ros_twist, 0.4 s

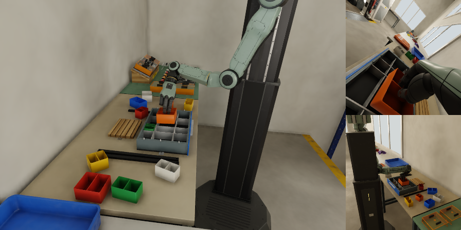R 135 -443 120, 15 -11 -98, 97 19 13, 0, tips 20 48 149, 31 64 150, 8 66 149, -13 52 67. Base. Camera 1214 -26 653, -85 -30 -43, -35 94 4

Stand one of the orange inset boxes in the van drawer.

twist: {linear: {x: -0.003, y: -0.005, z: -0.025}, angular: {x: 0.00, y: 0.00, z: 0.00}}
gripper: {position: 0.000}
thumb: {thumb_x: 0.000, thumb_y: 0.000, thumb_z: 0.000}
index: {index_x: 0.000, index_y: 0.000, index_z: 0.000}
middle: {middle_x: 0.000, middle_y: 0.000, middle_z: 0.000}
ring: {ring_x: 0.000, ring_y: 0.000, ring_z: 0.000}
cmd_vel: {linear: {x: 0.000, y: 0.000}, angular: {z: 0.000}}
